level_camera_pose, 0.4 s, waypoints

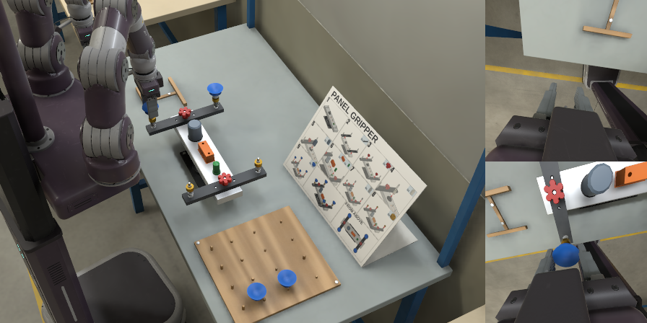R -273 1286 1367, 0 100 0, 41 0 -91, 46. L -492 1282 1614, 0 100 0, 39 0 -92, 37. Base. Camera 1448, 0 74 67, 100 0 0
R432822592500600500541500409046 L377820654500600500539500408037 B500500500

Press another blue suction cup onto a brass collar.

R432823592500600499540499408036 L377820653499600500539500408037 B500500501
